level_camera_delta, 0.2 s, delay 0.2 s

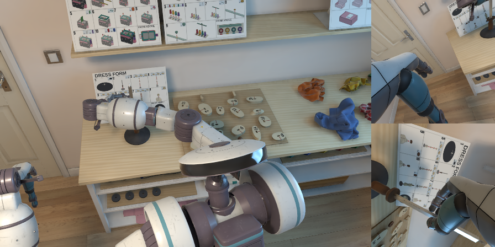R -274 1100 1170, 87 37 32, -40 17 90, 16, tips 21 40 153, 28 76 154, 5 76 154. L -581 1044 634, 0 100 0, 38 0 -93, 119, tips 22 14 152, 30 -130 154, 6 -130 154. Base. Camera 2150, 1 73 68, 100 -1 0

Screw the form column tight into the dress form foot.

R504434503454503541511t501494500i501507500m500506500 L499501500500500500500 B500500500
